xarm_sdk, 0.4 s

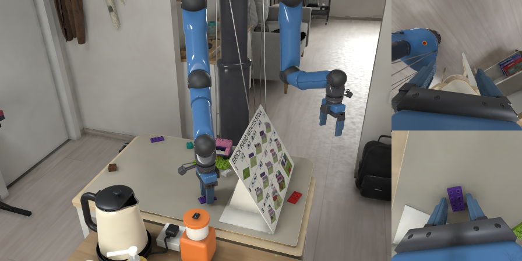R 627 -272 26, 0 0 -100, -98 -22 0, 46. L 406 301 125, 1 0 -100, 98 20 1, 94. Base. Camera 1739 -419 938, -87 9 -49, 14 99 -6
right.set_servo_cartesian([627.1, -272.2, 26.2, -179.9, -0.2, -77.3])
right.set_gripper_position(413)
left.set_servo_cartesian([406.4, 300.7, 125.2, 179.7, -0.2, 101.8])
left.set_gripper_position(850)
base.move(0.0, 0.0, 0.0)

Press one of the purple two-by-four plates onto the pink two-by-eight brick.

right.set_servo_cartesian([627.8, -272.2, 22.4, -179.8, -0.2, -77.3])
left.set_servo_cartesian([406.1, 300.7, 125.2, 179.7, -0.2, 101.8])
